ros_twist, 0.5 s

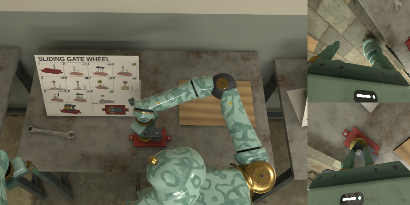R 434 22 930, 1 1 -100, 49 -87 0, 27. L 319 486 1142, 0 0 -100, 23 -97 0, 110. Base. Camera -62 150 2222, 42 -14 -90, -33 -95 0

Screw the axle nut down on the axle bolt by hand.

right_twist: {linear: {x: -0.001, y: 0.001, z: 0.001}, angular: {x: 0.00, y: 0.00, z: 0.01}}
right_gripper: {position: 0.012}
left_twist: {linear: {x: 0.000, y: 0.000, z: 0.000}, angular: {x: 0.00, y: 0.00, z: 0.00}}
left_gripper: {position: 0.110}
cmd_vel: {linear: {x: 0.000, y: 0.000}, angular: {z: 0.000}}
